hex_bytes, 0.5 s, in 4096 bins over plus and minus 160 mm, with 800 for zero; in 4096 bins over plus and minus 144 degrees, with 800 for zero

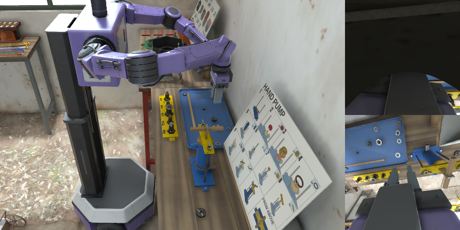R 188 659 955, 0 100 0, 9 0 -100, 24. L 245 893 1341, 0 100 0, -17 0 -99, 40. Base. Camera 931, 1 62 79, 100 -2 0

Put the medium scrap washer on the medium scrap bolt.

800800800800800800BDD80D8098CE800800800933800800800
